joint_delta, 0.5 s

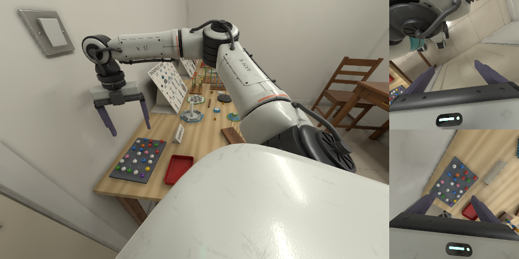R joints 119 45 -117 84 -69 87 74, 514 -292 171, -1 0 -100, -64 -77 0, 110. L joints 21 116 29 136 -35 101 -126, 195 285 290, 0 0 -100, 0 100 0, 128. Torso joints 288. Base. Head -60 39. Camera 113 -74 488, 39 -67 -63, -87 -50 0

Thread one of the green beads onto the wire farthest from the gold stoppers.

R466540506515464480302420 B500500500
